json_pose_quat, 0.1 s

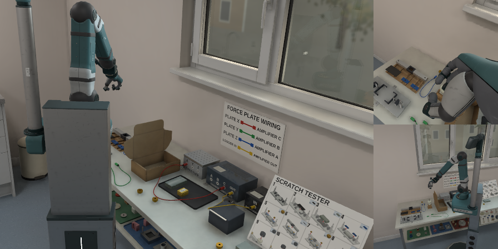R 488 -62 447, 26 38 -89, 67 -73 -11, 11, tips 17 28 106, 18 66 108, 6 43 74. Base. Camera -1466 -275 1012, 93 -10 -36, -9 -99 6
{"arm": {"position": [0.488, -0.062, 0.447], "rotation": [0.135, -0.910, -0.342, -0.192], "gripper": 0.011, "thumb": [0.017, 0.028, 0.106], "index": [0.018, 0.066, 0.108], "middle": [0.006, 0.043, 0.074]}, "base": [0.000, 0.000, 0.000]}

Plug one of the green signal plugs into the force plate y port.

{"arm": {"position": [0.487, -0.061, 0.394], "rotation": [0.129, -0.909, -0.344, -0.198], "index": [0.018, 0.065, 0.108]}}
